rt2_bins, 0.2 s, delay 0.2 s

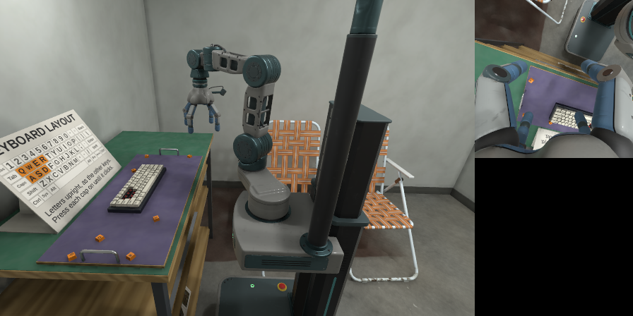R 330 -320 204, 0 0 -100, 42 91 0, 134, tips 0 -76 157, 77 0 158, 0 77 158, -77 0 158. Base. Camera 161 675 529, 1 -90 -43, -100 -2 2

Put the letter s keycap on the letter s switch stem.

0 153 155 118 127 128 65 97 128 134 128 123 128 128 128 123 128 133 128 128 128 128 128
